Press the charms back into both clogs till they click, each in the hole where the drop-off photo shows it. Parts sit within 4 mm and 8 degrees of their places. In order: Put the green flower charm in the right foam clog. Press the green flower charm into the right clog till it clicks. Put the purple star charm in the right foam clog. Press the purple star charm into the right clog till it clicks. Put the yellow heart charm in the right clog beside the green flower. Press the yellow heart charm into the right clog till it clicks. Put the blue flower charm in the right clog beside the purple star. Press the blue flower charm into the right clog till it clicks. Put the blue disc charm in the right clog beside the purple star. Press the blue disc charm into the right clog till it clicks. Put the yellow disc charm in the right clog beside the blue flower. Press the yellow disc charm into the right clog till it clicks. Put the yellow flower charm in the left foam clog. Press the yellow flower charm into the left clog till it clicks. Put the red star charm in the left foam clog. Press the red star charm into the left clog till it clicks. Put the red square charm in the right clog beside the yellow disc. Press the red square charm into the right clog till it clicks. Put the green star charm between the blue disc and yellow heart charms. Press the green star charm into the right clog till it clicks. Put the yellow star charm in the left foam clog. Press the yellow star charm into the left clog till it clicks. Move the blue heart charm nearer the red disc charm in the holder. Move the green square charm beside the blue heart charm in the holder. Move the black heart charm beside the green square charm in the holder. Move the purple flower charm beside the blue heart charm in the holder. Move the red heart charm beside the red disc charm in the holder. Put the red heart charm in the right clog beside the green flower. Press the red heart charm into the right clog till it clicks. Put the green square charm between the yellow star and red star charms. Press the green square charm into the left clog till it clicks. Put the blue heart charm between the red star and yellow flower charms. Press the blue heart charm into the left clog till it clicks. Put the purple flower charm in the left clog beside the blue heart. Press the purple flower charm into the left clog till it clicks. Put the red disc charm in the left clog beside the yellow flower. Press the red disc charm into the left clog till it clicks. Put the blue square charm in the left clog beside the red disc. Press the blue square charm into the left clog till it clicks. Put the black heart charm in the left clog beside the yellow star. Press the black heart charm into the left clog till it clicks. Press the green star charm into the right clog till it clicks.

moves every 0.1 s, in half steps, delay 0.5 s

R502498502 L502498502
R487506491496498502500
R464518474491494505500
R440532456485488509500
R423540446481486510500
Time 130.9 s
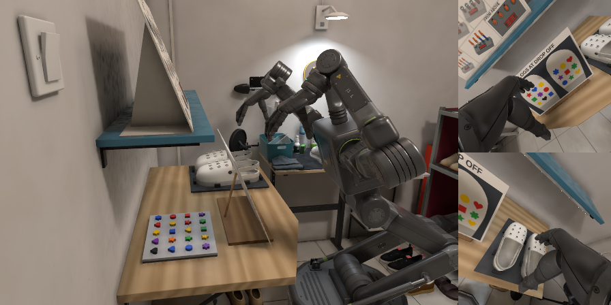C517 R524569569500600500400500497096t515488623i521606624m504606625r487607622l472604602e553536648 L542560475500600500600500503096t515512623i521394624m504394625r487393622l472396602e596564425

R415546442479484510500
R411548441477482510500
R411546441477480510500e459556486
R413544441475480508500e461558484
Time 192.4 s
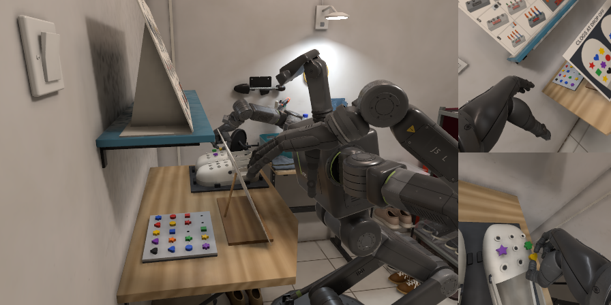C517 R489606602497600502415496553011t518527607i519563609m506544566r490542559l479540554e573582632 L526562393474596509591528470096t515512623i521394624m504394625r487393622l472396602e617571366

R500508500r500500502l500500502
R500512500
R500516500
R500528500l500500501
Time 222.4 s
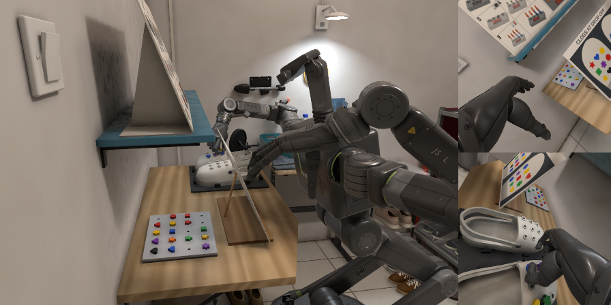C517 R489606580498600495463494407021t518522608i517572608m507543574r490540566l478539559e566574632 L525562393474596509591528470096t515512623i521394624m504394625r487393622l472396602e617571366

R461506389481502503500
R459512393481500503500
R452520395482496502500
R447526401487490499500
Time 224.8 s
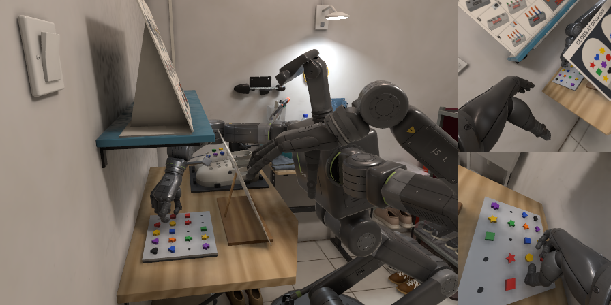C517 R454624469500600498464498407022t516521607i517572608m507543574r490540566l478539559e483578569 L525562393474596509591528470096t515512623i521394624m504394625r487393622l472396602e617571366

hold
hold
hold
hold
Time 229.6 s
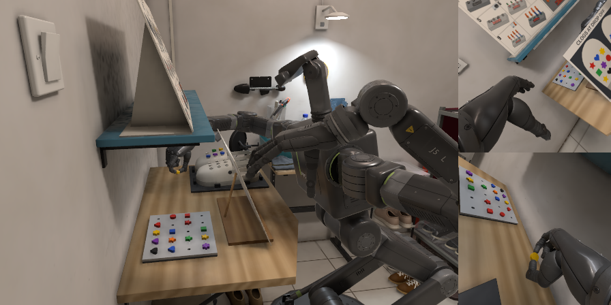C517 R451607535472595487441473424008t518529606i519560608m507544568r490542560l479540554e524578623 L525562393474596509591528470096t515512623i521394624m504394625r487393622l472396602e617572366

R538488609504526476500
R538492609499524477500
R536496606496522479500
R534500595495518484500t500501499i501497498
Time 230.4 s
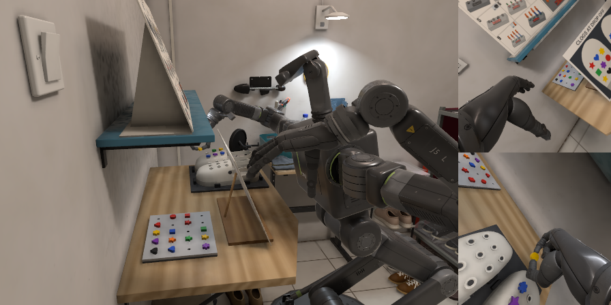C517 R469599578491600503413493451007t518530607i518560608m507544567r490542559l478540554e554577632 L525562393474596509591528470096t515512623i521394624m504394625r487393622l472396602e617572366

hold
hold
hold
hold
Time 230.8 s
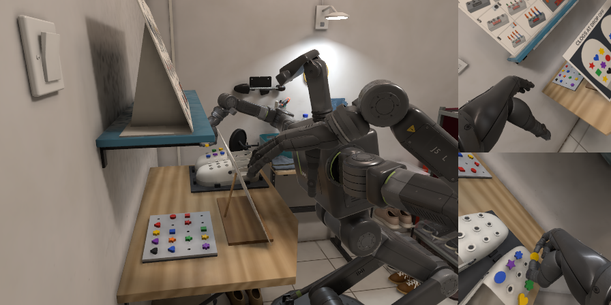C517 R474601591497600500409497459008t518529606i519560607m507544567r490542560l478540554e562579633 L526561393473596509591528470096t515512623i521394624m504394625r487393622l472396602e617571366

hold
R498500497
hold
hold
hold
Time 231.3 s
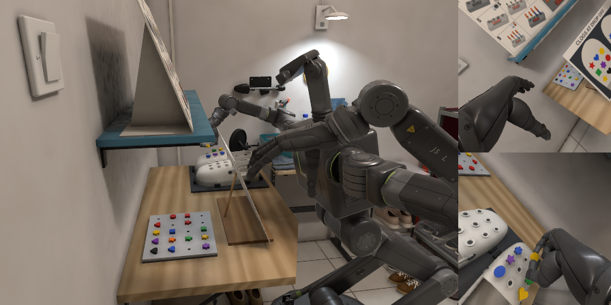C517 R474602592498600499408498460008t518529606i518560608m507544568r490542560l478540554e564579633 L526562393474596509591528470096t515512623i521394624m504394625r487393622l472396602e617572366

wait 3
R502518499502502499500
R502538499
R502538499
R500526500
R500514500
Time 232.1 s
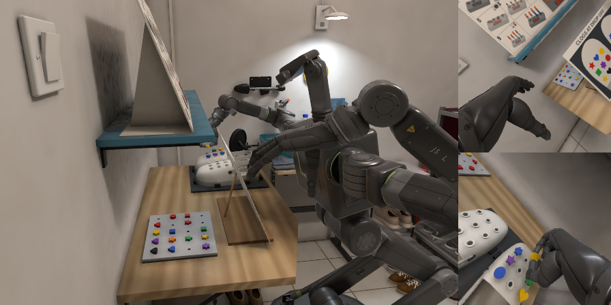C517 R474602592498600499408498460008t518529606i518560608m507544568r490542560l478540554e564579633 L526562393474596509591528470096t515512623i521394624m504394625r487393622l472396602e617572366

R500510500
hold
R500502500
hold
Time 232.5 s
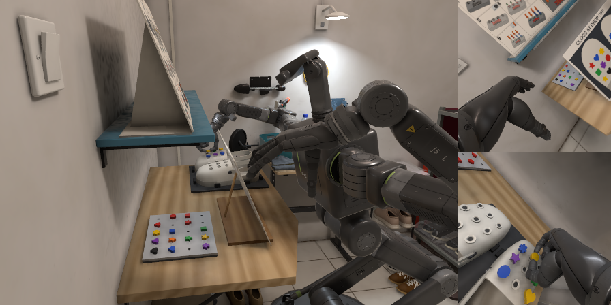C517 R474609592499600500408499461008t518529606i518560608m507544568r490542560l478540554e566578633 L526562393474596509591528470096t515512623i521394624m504394625r487393622l472396602e617572366

hold
R500504500i500498499
R499506498i500499500
Rt500499500i500501500
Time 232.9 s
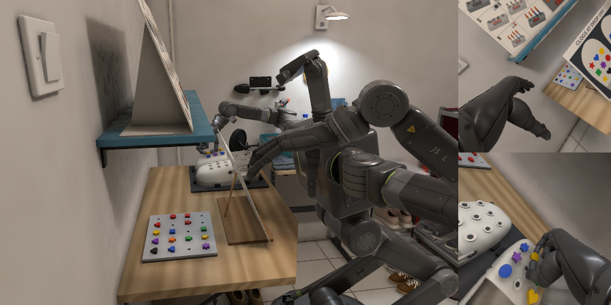C517 R474610592499600500408499461008t518529606i518560608m507544568r490542560l478540554e566578633 L526562393474596509591528470096t515512623i521394624m504394625r487393622l472396602e617571366

R500502500t500498500i500502500
R500486500498500504500t500497500i500502499
R497472499497500507500t500496501i500503500
R482472490497500507500i499505500m500500501r500500501l500500501
R469484482497500507500t499499500m500500504r500499503l500499502
R473498484t499501500m500500505r500498503l500499504
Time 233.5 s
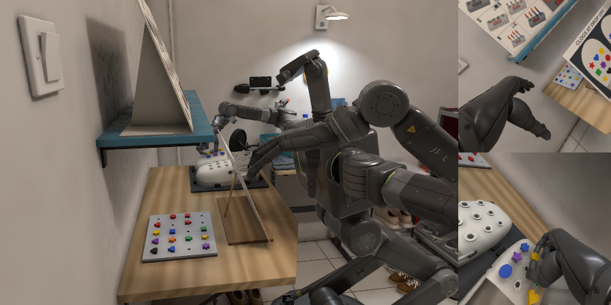C517 R474610592499600500408499461009t518529605i518561608m507544568r490542560l478540554e566578633 L526562393474596509591528470096t515512623i521394624m504394625r487393622l472396602e617572366

R487504494i500501500r500499503
R497506499m499500503r500500502
R500506500r500500502l501500502
R502510499m500500501r500500502
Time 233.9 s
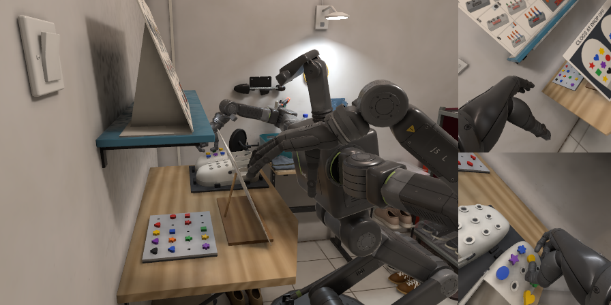C517 R473607591496600498408495461014t518525606i518564608m507544568r490542560l478540554e566578633 L526562393473596509591528470096t515512623i521394624m504394625r487393622l472396602e617572366

R500516500
R500528500
R500542500
R498542501t501499503
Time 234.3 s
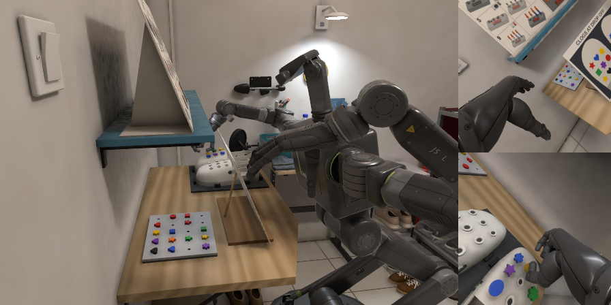C517 R469607589494600498408493461014t517526606i517567608m506543573r490540564l478539558e563578633 L525562393474596509591528470096t515512623i521394624m504394625r487393622l472396602e617572366

R496538501t502498504
Rt503496505
Rt503496506
Rt503495507
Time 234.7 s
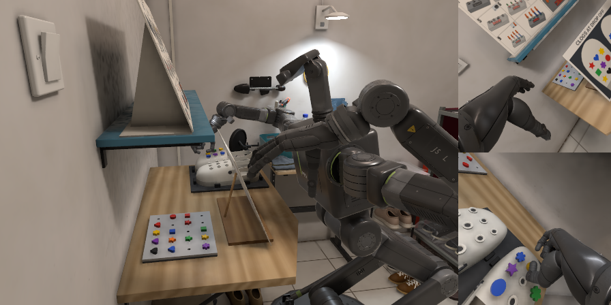C517 R470609589493600498408493461013t516527604i517567608m506543574r490540566l479539560e564578633 L526561393473596509591528470096t515512623i521394624m504394625r487393622l472396602e617571366

R496524501t502489508i499505500
R496502501t502487509e502508499
R493482493501498502500t503486508
R490468481503496505500t503487506
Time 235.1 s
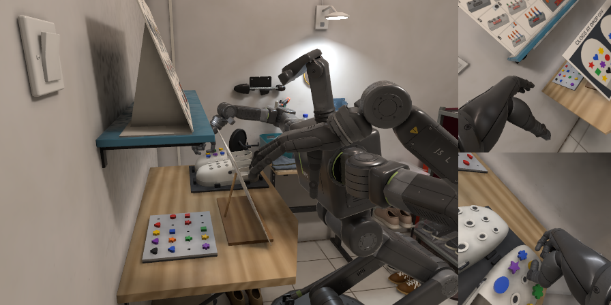C517 R470610589494600498408493461011t516529602i517567608m506543574r490540566l479539560e563577633 L526562393473596509591528470096t515512623i521394624m504394625r487393622l472396602e617571366

R483460456509492511500
R469460427518488517500t499502498
R455476403523484521500t498507496
R445494395521482522500t498507496
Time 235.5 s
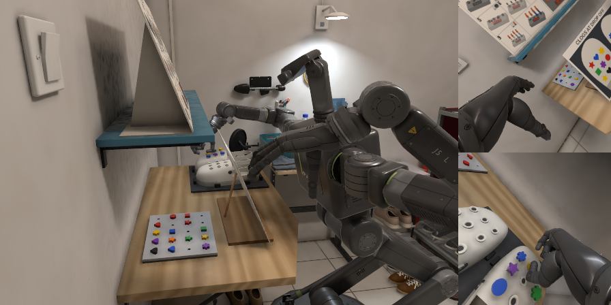C517 R469609589495600498408494461019t516524606i517572608m506543574r490540566l479539560e561578632 L525562393474596509591528470096t515512623i521394624m504394625r487393622l472396602e617572366

R445514398517480522500
R445528402511478521500
R447538405505478516500t500501500
R447542408503478508500e415504462
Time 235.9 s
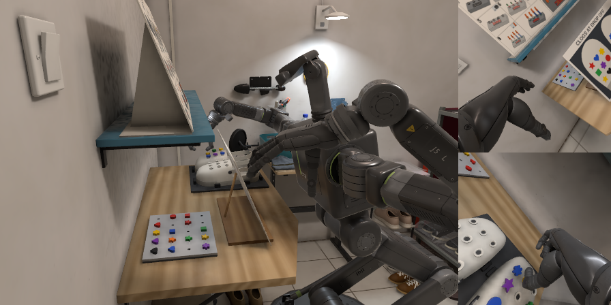C517 R465602581489599505411492456029t519514610i517572608m506543574r490540566l479539560e554578632 L526561393473596508591528470096t515512623i521394624m504394625r487393622l472396602e617572366

R449544407502478499500e414500456
R454544404501478494500
R464540397501478490500
R476534391502480489500
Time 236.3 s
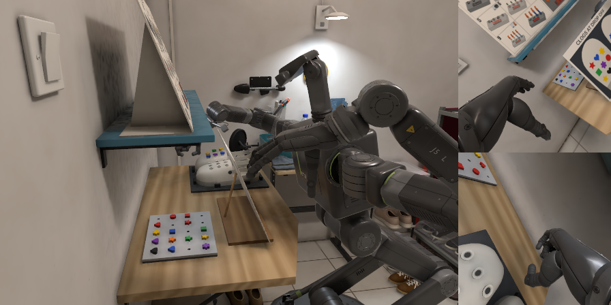C517 R454604561473595515419486443022t517521606i517572608m506543574r490540566l479539560e535577628 L525562393474596509591528470096t515512623i521394624m504394625r487393622l472396602e617572366

R489524388501482490500
R497518387500482488500
R505516387498482489500e435502423
R507514387498482489500e442500423
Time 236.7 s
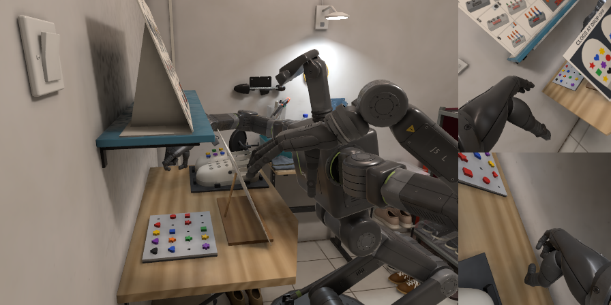C517 R443614539471595511430487430021t517521607i517572608m506543574r490540566l479539560e513578616 L525562393474596509591528470096t515512623i521394624m504394625r487393622l472396602e617571366

R509512386496482491500e447502420
R509510386495480492500e452508416
R509510386496480493500e457508413
R509504386498482497500e461504408
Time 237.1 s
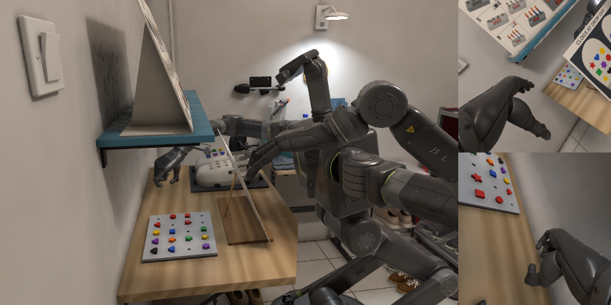C517 R440619516478597509439493421021t517521607i517572608m506543574r490540566l479539560e498580600 L525562393474596509591528470096t515512623i521394624m504394625r487393622l472396602e617571366

R509500389502484499500e465498403
R509494394504488502500
R509494401506490506500
R507494412504492507500
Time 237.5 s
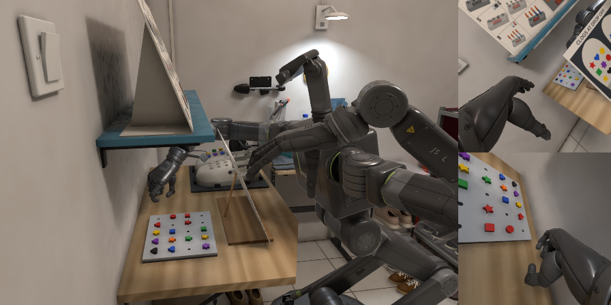C517 R442622496483598505448495414021t517521607i517572608m506543574r490540566l479539560e490580588 L525562393474596509591528470096t515512623i521394624m504394625r487393622l472396602e617571366

R506502429503494505500
R503510450502496503500
R503512472502496503500
hold
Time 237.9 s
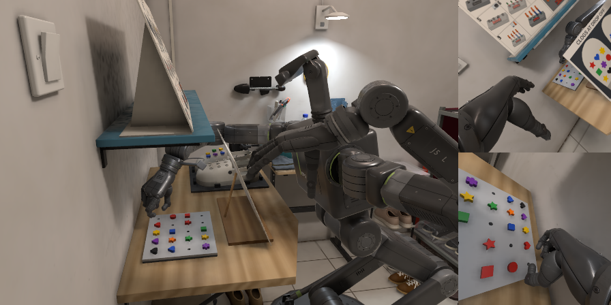C517 R443622470484599504459497409021t517521607i517572608m506543574r490540566l479539560e482580564 L525562393474596509591528470096t515512623i521394624m504394625r487393622l472396602e617572366

hold
hold
R501498502
hold
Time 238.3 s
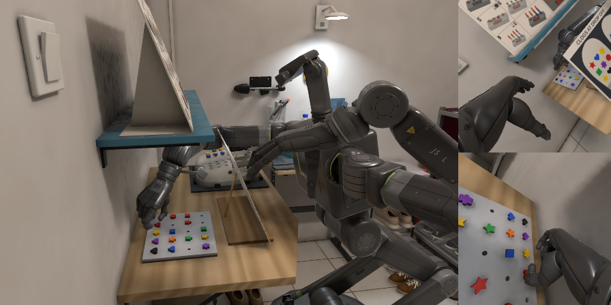C517 R444624457481598507463499407021t517521607i517572608m506543574r490540566l479539560e481580552 L525562393474596509591528470096t515512623i521394624m504394625r487393622l472396602e617572366

hold
hold
hold
hold
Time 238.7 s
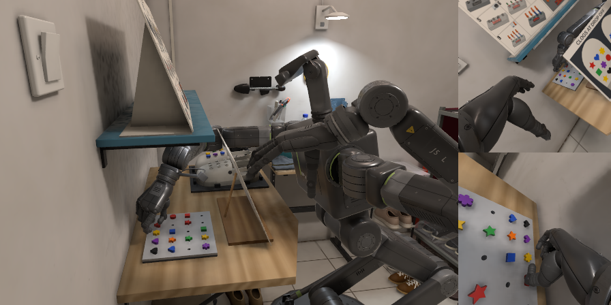C517 R444624456480598507464499407021t517521607i517572608m506543574r490540566l479539560e481580552 L525562393474596509591528470096t515512623i521394624m504394625r487393622l472396602e617572366

R502498503
R503496505
hold
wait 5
R502516503t501505500i501495500
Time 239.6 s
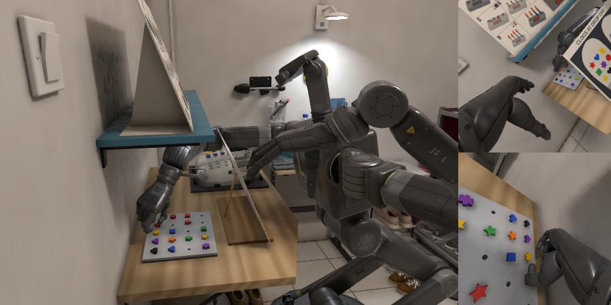C517 R444624457480598507464499407021t517521607i517572608m506543574r490540566l479539560e481580552 L525562393474596509591528470096t515512623i521394624m504394625r487393622l472396602e617572366

R502534503497502499500e501514502
R501532502t500504500i500495500
R501514502t500502500i501495500
R501504502i501495500
Rt500502500i501495500
Rt500503500i500495500
Rt500504500i500495500
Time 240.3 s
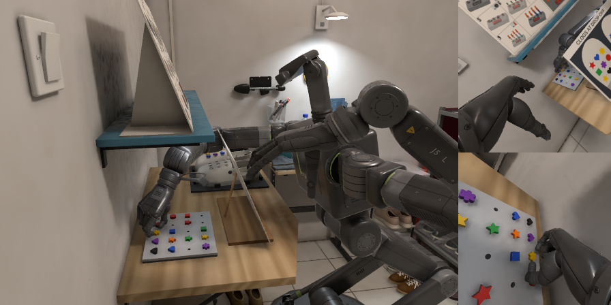C517 R444629457480598506463498407015t517526607i517567608m506543574r490540566l479539560e481582553 L525562393474596509591528470096t515512623i521394624m504394625r487393622l472396602e617571366

Rt500504500i500495500
Ri500497500
Rt500501499i500498499m500500499r500500499l500500499
Rt501501498i501497498m500500497r500500497l500500497
